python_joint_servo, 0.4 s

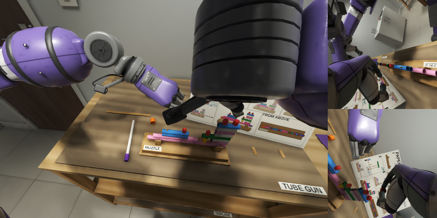R joints 132 14 -83 127 58 -115 62, 434 -4 228, 30 -51 -81, 88 47 3, 2, tips 18 33 107, 19 56 107, 6 45 65, -10 42 58. L joints 101 78 -68 130 112 -46 -73, 428 141 162, 52 -24 -82, 28 96 -10, 10, tips 17 -29 106, 17 -65 108, 6 -44 74, -10 -40 66. Torso joints 373. Base. Head 28 46. Camera 175 38 433, 61 33 -72, 47 -88 0
right.servo_j([2.310, 0.245, -1.456, 2.217, 1.019, -2.013, 1.087])
right.gripper.move(0.002)
right.move_thumb(0.018, 0.033, 0.107)
right.move_index(0.019, 0.056, 0.107)
right.move_middle(0.006, 0.045, 0.065)
right.move_ring(-0.010, 0.042, 0.058)
left.servo_j([1.770, 1.354, -1.185, 2.273, 1.952, -0.800, -1.275])
left.gripper.move(0.010)
left.move_thumb(0.017, -0.029, 0.106)
left.move_index(0.017, -0.065, 0.108)
left.move_middle(0.006, -0.044, 0.074)
left.move_ring(-0.010, -0.040, 0.066)
torso.move(0.373)
base.move(0.000, 0.000, 0.000)
head.move(0.490, 0.803)

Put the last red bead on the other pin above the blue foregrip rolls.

right.servo_j([2.365, 0.122, -1.574, 2.284, 0.877, -1.975, 0.953])
right.gripper.move(0.000)
right.move_thumb(0.018, 0.037, 0.106)
right.move_index(0.019, 0.052, 0.105)
right.move_ring(-0.010, 0.042, 0.057)
left.servo_j([1.781, 1.395, -1.193, 2.230, 1.898, -0.846, -0.968])
left.move_index(0.017, -0.064, 0.108)
head.move(0.487, 0.803)
